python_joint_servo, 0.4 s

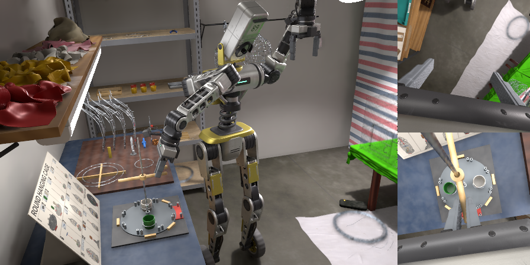R joints 111 -7 115 92 -127 -48 -144, 391 -545 195, -10 -39 -91, -97 24 0, 10. L joints 159 20 -128 75 -30 105 -139, 380 136 531, 0 0 -100, 0 100 0, 110. Torso joints 484. Base. Camera 1430 -873 791, -83 40 -38, 46 89 -6
right.servo_j([1.940, -0.117, 2.015, 1.609, -2.213, -0.831, -2.517])
right.gripper.move(0.010)
left.servo_j([2.768, 0.342, -2.226, 1.302, -0.520, 1.830, -2.431])
left.gripper.move(0.110)
torso.move(0.484)
base.move(0.000, 0.000, 0.000)

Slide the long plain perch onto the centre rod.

right.servo_j([1.797, -0.068, 2.118, 1.574, -2.106, -0.693, -2.518])
right.gripper.move(0.000)
left.servo_j([2.768, 0.344, -2.226, 1.305, -0.520, 1.828, -2.429])
